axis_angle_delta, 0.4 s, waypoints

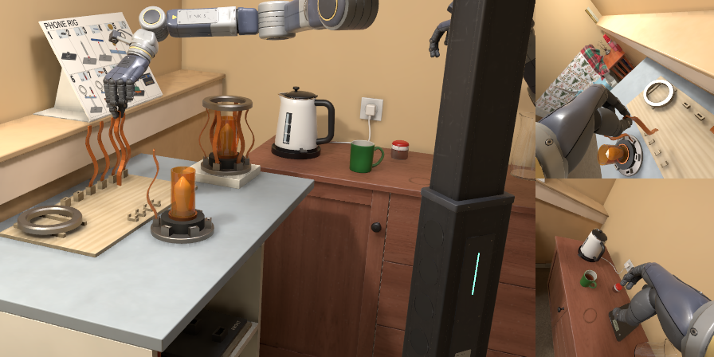R 403 -337 381, 20 0 -98, 98 0 20, 46, tips 15 16 124, 23 77 125, 6 77 125, -10 41 66, -21 39 59. L 430 610 267, -4 5 -100, 59 -81 -6, 0, tips 15 -40 124, 16 -54 125, 6 -45 64, -10 -42 57, -22 -42 53. Base. Camera -1107 981 637, 84 -43 -32, -44 -90 4

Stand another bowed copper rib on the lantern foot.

right position: 0.0 0.0 0.0; gripper: 4.6; thumb: 0.0 0.0 0.0; index: 0.0 0.1 0.0; middle: 0.0 -0.1 0.0; ring: 0.0 0.0 0.0; little: 0.0 0.0 0.0
left position: -4.4 -4.5 -0.5; rotation: 0.00 0.03 1.00 32.0; thumb: 0.1 -0.7 -0.2; index: 0.1 0.8 -0.3; middle: 0.0 0.0 0.0; ring: 0.0 0.0 0.0; little: 0.1 0.1 0.1
base: 0.0 0.0 0.0
